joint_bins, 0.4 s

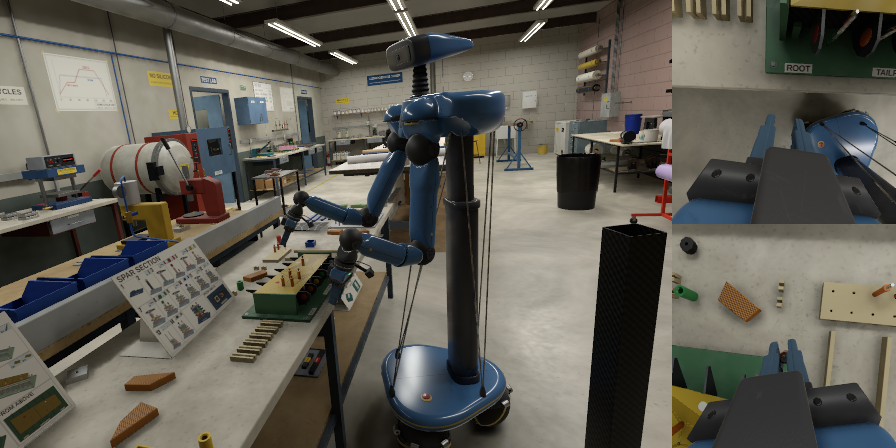R joints -2 21 97 -2 -90 3, 648 -204 910, 47 -1 -88, -2 -100 0, 13. L joints 31 -2 120 17 -106 -50, 424 351 859, 31 -14 -94, -43 -90 0, 26. Torso joints 652. Base. Camera 401 1585 1434, 0 -97 -25, -100 3 -9

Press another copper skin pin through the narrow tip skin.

88 112 159 109 110 161 0 128 128 128 128 128 128 71 128 128 128 128
